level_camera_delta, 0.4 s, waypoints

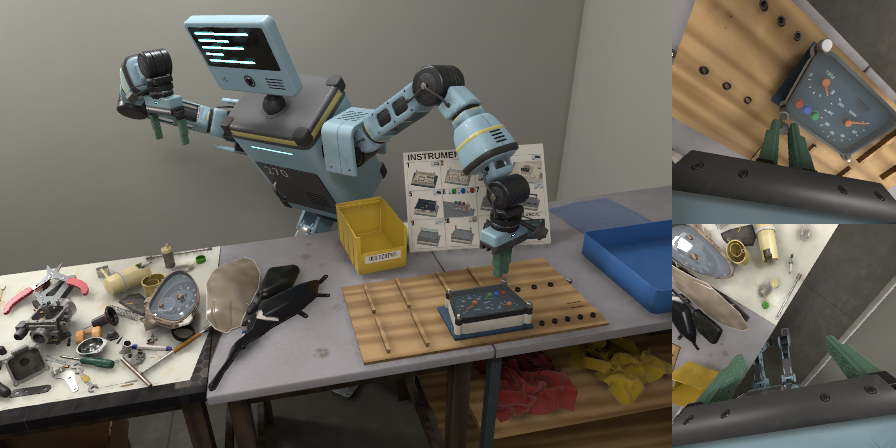R -505 417 1419, 0 100 0, -81 0 59, 110. L 354 692 1048, 1 100 1, -84 1 -54, 13. Base. Camera 792, -3 46 89, 100 7 0

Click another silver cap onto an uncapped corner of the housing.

R500500500 L433500432500556501487 B500500500
